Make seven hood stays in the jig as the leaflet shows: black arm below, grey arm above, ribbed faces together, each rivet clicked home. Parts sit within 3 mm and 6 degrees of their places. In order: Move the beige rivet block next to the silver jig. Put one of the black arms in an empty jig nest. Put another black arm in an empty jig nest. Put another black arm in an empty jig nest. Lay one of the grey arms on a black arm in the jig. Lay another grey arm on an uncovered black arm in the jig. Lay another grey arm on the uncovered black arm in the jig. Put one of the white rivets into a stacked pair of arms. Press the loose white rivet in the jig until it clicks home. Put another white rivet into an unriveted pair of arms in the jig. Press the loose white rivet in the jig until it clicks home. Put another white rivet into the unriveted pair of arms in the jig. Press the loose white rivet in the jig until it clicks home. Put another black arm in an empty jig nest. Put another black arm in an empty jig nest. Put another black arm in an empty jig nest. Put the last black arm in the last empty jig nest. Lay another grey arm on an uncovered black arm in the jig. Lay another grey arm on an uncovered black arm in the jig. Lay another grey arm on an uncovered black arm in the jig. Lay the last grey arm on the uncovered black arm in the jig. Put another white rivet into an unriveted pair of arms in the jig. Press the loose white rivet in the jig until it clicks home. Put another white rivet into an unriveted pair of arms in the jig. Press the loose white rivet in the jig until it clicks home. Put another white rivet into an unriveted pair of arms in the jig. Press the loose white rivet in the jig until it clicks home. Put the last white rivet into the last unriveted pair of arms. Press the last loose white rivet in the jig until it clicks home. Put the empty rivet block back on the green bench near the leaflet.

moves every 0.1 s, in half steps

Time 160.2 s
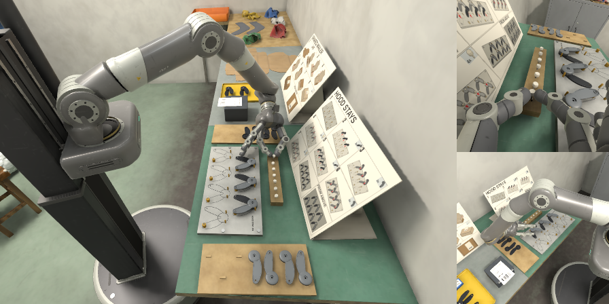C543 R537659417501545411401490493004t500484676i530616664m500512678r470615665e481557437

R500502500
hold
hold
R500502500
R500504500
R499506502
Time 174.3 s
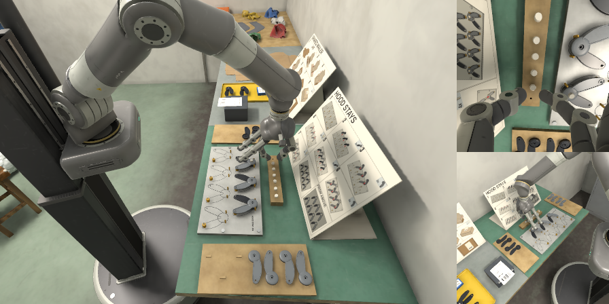C543 R536655406498600500400498504019t500478676i530623659m500520678r470623659e470524366

R501530498
R500522500
R500516500
R500512500
R500506500
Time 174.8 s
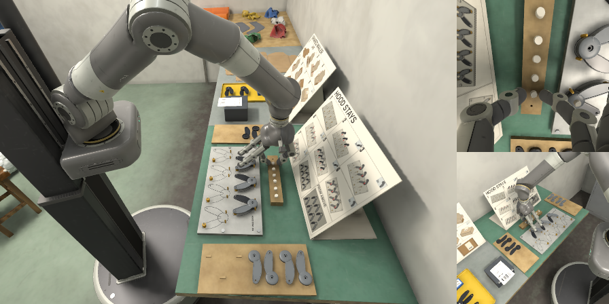C543 R536660405498600500400498504019t500478676i530622659m500520678r470622659e472527367

hold
hold
Rt500505500i500502498m500495500r500502498
hold
Rm500494500
Rt500505500m500494500
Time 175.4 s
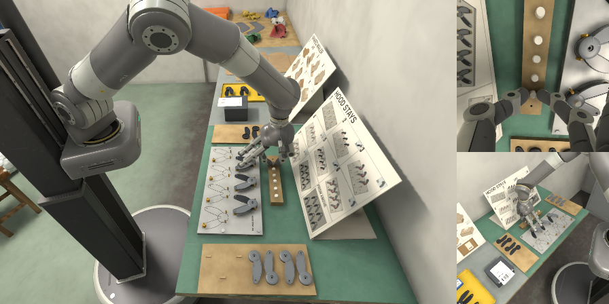C543 R536660405499600500400499504011t500482676i530622660m500516678r470621660e472527367

Rt500505500m500494500
Rt500501500m500498499
Rt500502499i500502498m500494497r500502498
Rt500504498i500497502m500491496r500498502
Ri500495504m500492497r500495504
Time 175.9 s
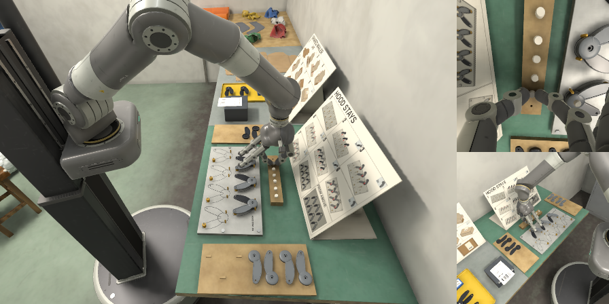C543 R536660405499600500400499504007t500483676i530621661m500513678r470621661e472527367

Rt500506498i500494504r500494505
Ri500497502r500494505
Ri500499501r500495504
hold
hold
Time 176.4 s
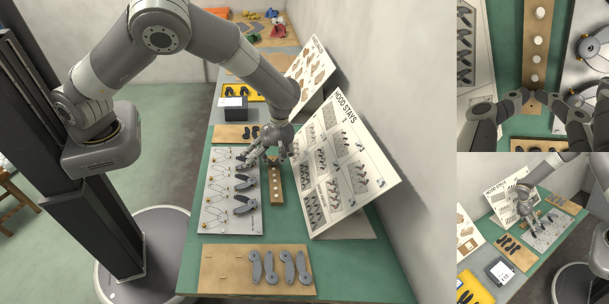C543 R536660405499600500400499504006t500483676i530610669m500513678r470612667e472527367

R500482500
R497464498
R484450488
R467448474
R440464447
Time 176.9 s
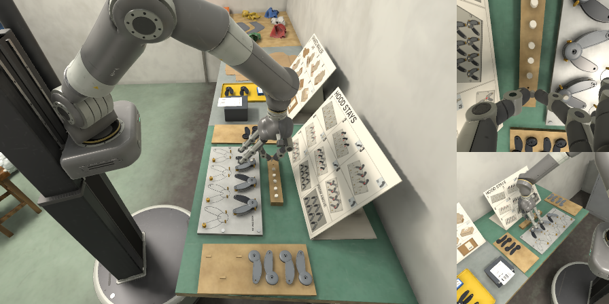C543 R533650402499600500400499504006t500483676i530611668m500513678r470612668e466520365

R419486428
R425506433
R443520450
R464528471
R481528485
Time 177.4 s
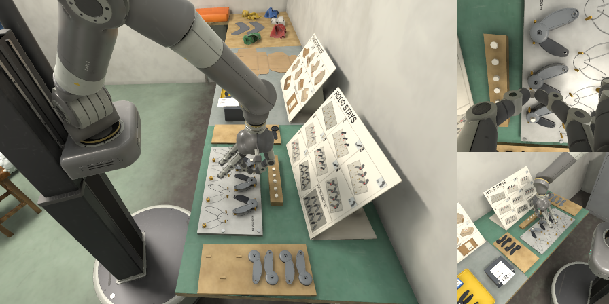C543 R516652387499600500400499504006t500484676i530611668m500513678r470612668e454512358

R495516493
R498504499
hold
hold
R499506502487500494500
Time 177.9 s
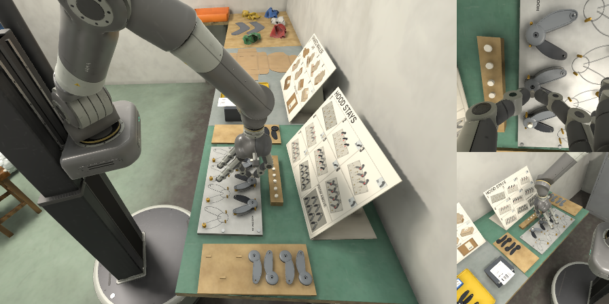C543 R515654387499600500400499504006t500484676i530611668m500513678r470612668e455513357

R496512505477502490500
R497510508483500492500
R499508502
hold
hold
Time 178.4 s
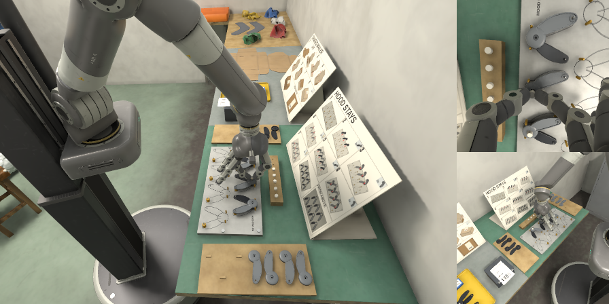C543 R514657387504599490400504504006t500484676i530611668m500513678r470612668e457511366

hold
hold
R500502500
R500504500
R500506500
